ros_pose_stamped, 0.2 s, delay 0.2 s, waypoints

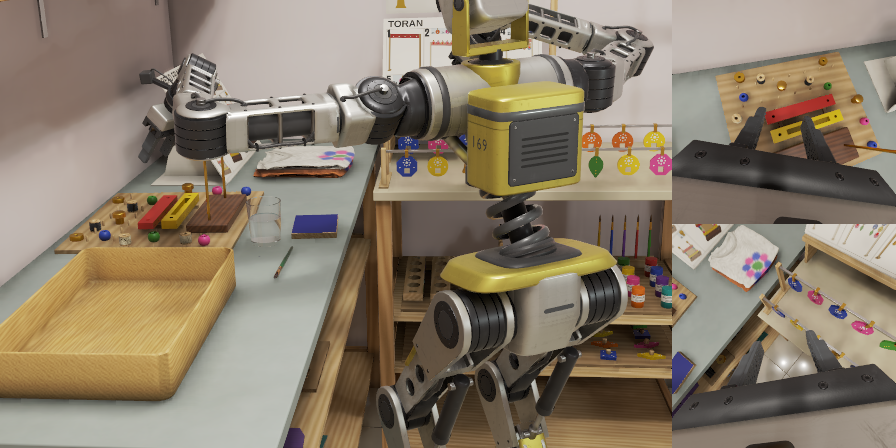R 457 -176 235, 56 19 -81, 33 -95 0, 60. L 448 518 173, 52 34 -78, 55 -84 0, 50. Base. Camera -1351 893 591, 88 -37 -31, -40 -92 -4
right_pose: {position: {x: 0.4571, y: -0.1759, z: 0.2349}, orientation: {x: -0.937, y: -0.158, z: -0.306, w: 0.050}}
right_gripper: {position: 0.0599}
left_pose: {position: {x: 0.4483, y: 0.5179, z: 0.1733}, orientation: {x: -0.905, y: -0.271, z: -0.315, w: 0.092}}
left_gripper: {position: 0.0500}
base: {forward: 0.0000, left: 0.0000, turn_left: 0.000}

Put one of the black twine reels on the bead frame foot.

right_pose: {position: {x: 0.4571, y: -0.1760, z: 0.2350}, orientation: {x: -0.938, y: -0.158, z: -0.303, w: 0.052}}
left_pose: {position: {x: 0.5327, y: 0.5323, z: 0.1204}, orientation: {x: -0.911, y: -0.236, z: -0.330, w: 0.080}}
left_gripper: {position: 0.0440}
base: {forward: 0.0000, left: 0.0000, turn_left: -0.001}
